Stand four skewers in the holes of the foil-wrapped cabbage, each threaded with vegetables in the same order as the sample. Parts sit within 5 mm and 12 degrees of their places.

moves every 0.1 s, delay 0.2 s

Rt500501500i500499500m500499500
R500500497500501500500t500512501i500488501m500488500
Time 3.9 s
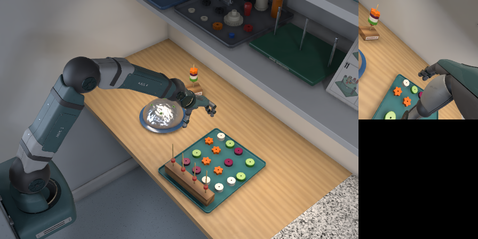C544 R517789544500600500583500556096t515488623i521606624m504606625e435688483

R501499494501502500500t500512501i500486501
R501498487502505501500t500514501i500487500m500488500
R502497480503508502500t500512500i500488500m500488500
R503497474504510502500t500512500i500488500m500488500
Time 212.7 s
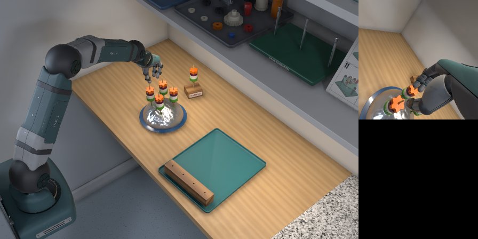C544 R474779594501600502553498585037t515521624i521573625m504573625e419688499

R493496473500502500500
R489499462500502500500
R487501455500502500500
R486501451500503500500
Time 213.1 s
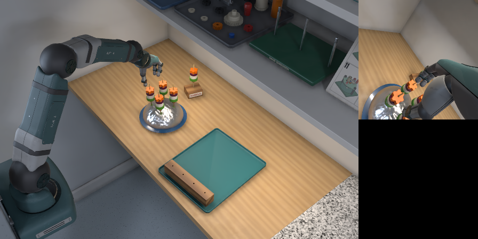C544 R471776586501600502554498584059t515509624i521584625m504584625e415682491

R487501451500503500500
R487501451499504501500
R487501452499504501500
R488502454499504500500
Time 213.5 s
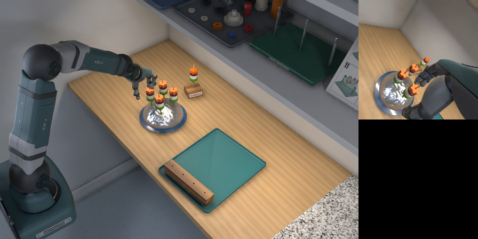C544 R465777566502600503558497582060t515509624i521584625m504584625e408675478

R490501461499503500500
R494501473499502500500
R497501485
R499501494
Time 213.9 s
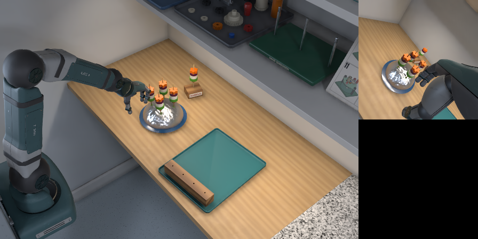C544 R460777548502600502562497579060t515509624i521584625m504584625e401671467

R500501498
hold
hold
hold
R503501505t500512500i500489500m500489500
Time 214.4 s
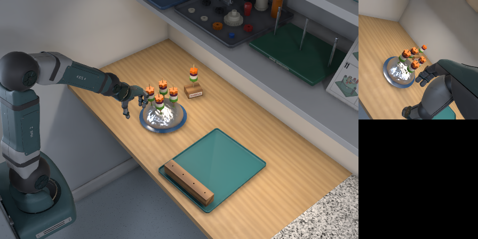C544 R460778546502600502562498578060t515509624i521584625m504584625e401671466

R507501513t500514500i500487500m500488500
R513501525500499500500t500512500i500488500m500488500
R518501535t500509500m500495500
R521501542500498500500t500502500i500496500m500495500
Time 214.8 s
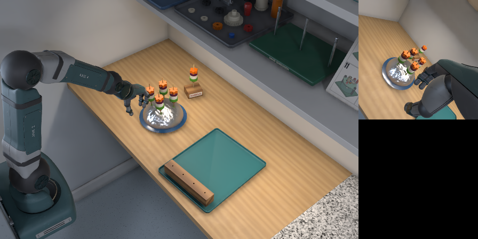C544 R463778551501600501562498579036t515521624i521572625m504573625e404672470

R522502544500498500500t500502500i500496500m500496500
R522502544t500499500i500501500m500501500
R522501543501499500500t501504500i500498500m500499500
R519501539501498499500t500503500m500498500
